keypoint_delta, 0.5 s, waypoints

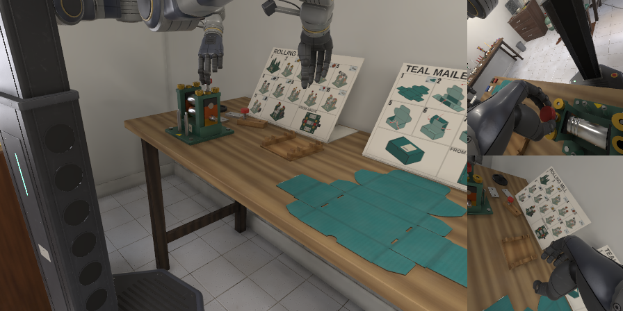R 183 165 833, 0 100 0, 27 0 96, 44, tips 15 17 124, 22 76 126, 4 76 126, -13 76 121, -27 78 109. L -86 210 1071, 0 100 0, 9 0 100, 24, tips 17 -27 124, 24 -65 125, 6 -66 125, -10 -43 56, -22 -42 51. Base. Camera 411, 0 41 91, 100 0 0

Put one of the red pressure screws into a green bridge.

R501500500500500500500500500t500500500i500501500m500500500l500500500 L501500499516501478486501522t497486497i499506498m500507498r500500500l501501500 B500500500
